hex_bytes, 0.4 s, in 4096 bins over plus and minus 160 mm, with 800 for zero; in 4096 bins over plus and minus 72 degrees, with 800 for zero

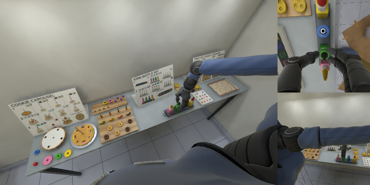R 344 767 513, -1 100 0, 26 0 -97, 24, tips 0 -24 177, 15 22 178, -15 23 177. Base. Head -15 50. Camera 886, 0 77 64, 100 0 0

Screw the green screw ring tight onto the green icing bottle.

81680C804802808C82F09800800800800800800800800800800800800800800
